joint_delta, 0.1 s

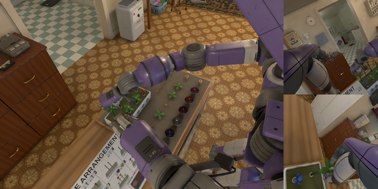R joints 95 -10 -86 42 53 -51 17, 639 141 161, 16 -18 -97, 76 65 1, 14, tips 15 26 124, 15 68 125, 7 43 70, -10 40 63. L joints 104 116 -51 124 125 -52 -6, 343 350 501, 40 -27 -88, -83 29 -47, 96, tips 15 12 123, 21 -106 124, 4 -106 125, -13 -107 122. Torso joints 486. Base. Camera 223 503 909, 33 -52 -78, -88 -46 -7

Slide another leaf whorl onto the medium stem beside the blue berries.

R501501500501500499500499t499500500i500499500m500500500r500500500
